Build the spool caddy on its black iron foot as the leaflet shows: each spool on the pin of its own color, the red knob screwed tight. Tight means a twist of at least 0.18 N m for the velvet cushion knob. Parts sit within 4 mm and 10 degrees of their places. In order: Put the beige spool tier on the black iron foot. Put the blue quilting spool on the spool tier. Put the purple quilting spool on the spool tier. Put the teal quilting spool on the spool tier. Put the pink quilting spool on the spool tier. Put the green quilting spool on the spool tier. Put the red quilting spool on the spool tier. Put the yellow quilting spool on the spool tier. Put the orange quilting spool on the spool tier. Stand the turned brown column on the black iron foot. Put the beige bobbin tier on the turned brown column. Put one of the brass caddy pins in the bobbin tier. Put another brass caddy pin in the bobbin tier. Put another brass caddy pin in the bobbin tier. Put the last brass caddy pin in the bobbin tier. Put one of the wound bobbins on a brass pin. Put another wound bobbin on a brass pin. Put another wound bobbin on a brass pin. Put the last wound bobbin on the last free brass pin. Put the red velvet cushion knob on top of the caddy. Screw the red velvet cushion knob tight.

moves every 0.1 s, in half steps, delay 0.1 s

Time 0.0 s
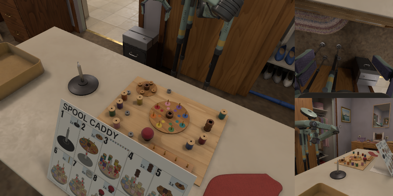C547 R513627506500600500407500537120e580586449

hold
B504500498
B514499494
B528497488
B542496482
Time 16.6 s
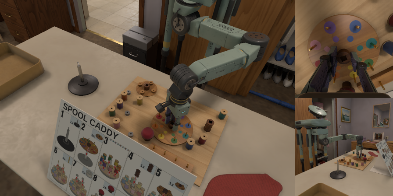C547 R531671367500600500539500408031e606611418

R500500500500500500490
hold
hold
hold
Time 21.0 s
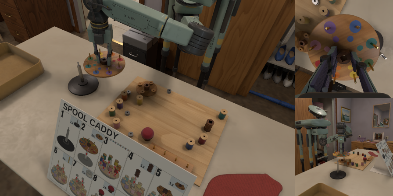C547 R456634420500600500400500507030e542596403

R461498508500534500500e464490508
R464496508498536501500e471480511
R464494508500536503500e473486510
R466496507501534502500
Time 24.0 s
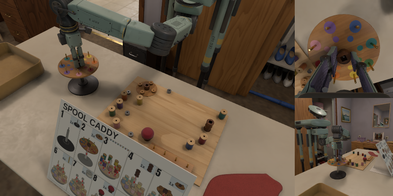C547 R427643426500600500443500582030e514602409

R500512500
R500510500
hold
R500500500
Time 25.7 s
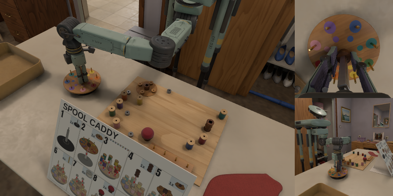C547 R427667426500600500443500582030e515613406

hold
hold
R500502500500500500512
hold
hold
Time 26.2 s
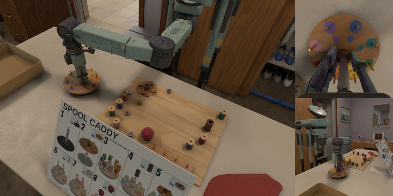C547 R427667426500600500443500582032e515613406

hold
hold
hold
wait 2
R500482500500498500500
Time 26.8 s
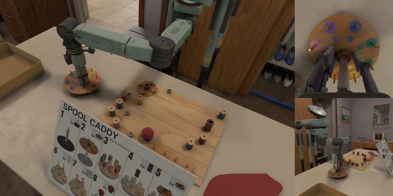C547 R427667426500600500443500582042e515613406

R500458500500496500500
R503428498500490500500
R507408495500484500500
R513398491500480500500
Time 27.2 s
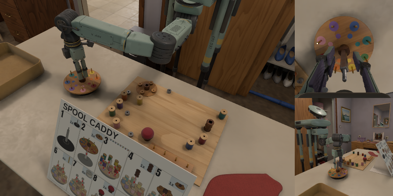C547 R428653426500600500437499578042e516606407

R521402485500480500500
R538416473500478500500
R554444462500478500500
R570478450502476499500
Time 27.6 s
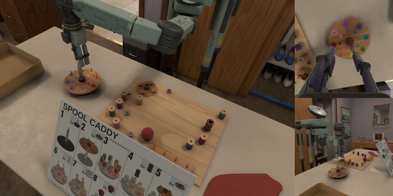C547 R436635421499600500426499567042e523597407

R583504441502474499500
R586518439499474498500e592496481
R586518439499474498500e596482491
R587518439502472499500e594488495
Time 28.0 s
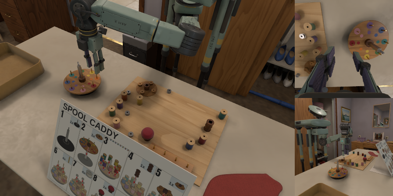C547 R454638408499600500414500551042e543596403

R588518438502472499500
R588518438502472499500
R588518438499472498500
R586518439499472498500
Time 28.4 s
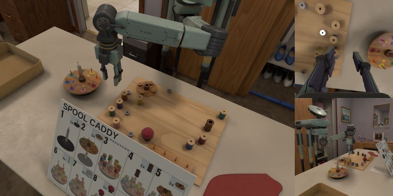C547 R473641395499600500405499532042e562597403

R585518440500472500500
R588518438502470499500
R586518442502472499500
R589518439499472498500
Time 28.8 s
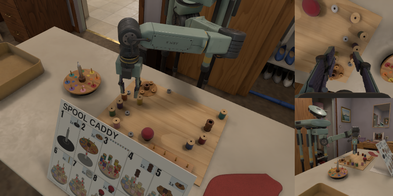C547 R492645382499600501401499511042e578600405

R586518439499472498500
R586518439499472498500
R585518440500474500500
R586516439500474500500
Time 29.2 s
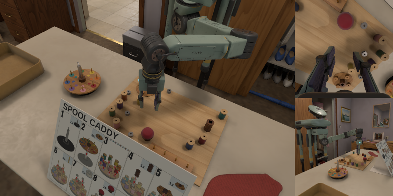C547 R511649369499600500400499491042e590603410

R588518438499474498500
R586518439499476498500
R586518439500476500500
R586518439500478500500
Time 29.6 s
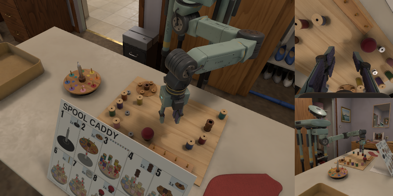C547 R530653356499600501404499472042e598606413

R581520445499480498500
R571524452499484498500
R554526462499488498500
R533528477
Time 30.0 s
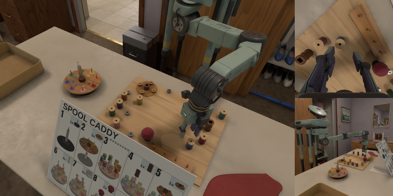C547 R545658345499600501408500460042e601609415

R515526490
R503514498
R500504500
hold
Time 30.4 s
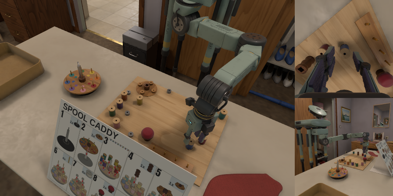C547 R547661344500600500408500460042e602610415

hold
R497510500
R494520499
R494526499
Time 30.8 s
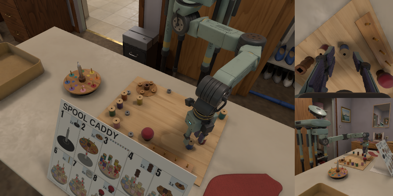C547 R546664344500600500408500460042e602611415

R497522500
R500518500
R500514500
R500510500
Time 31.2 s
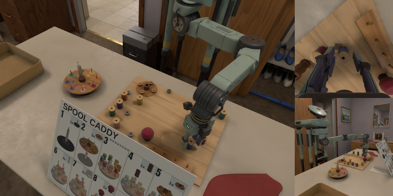C547 R546668344500600500408500460042e602613415

hold
hold
R502498499500498500478
hold
